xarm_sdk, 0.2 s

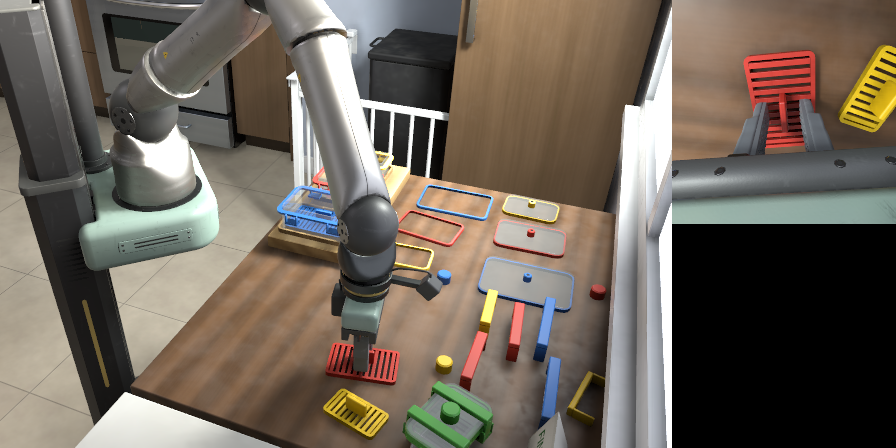R 253 -484 24, 0 0 -100, -55 -84 0, 30. Base. Camera -36 -1087 686, 31 78 -55, 93 -37 1
arm.set_servo_cartesian([253.3, -483.8, 24.2, 179.9, -0.2, -33.1])
arm.set_gripper_position(230)
base.move(0.0, 0.0, 0.0)

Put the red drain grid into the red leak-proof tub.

arm.set_servo_cartesian([253.7, -482.9, 24.3, 179.9, -0.2, -33.1])
arm.set_gripper_position(0)
base.move(-0.2, -0.1, 0.0)
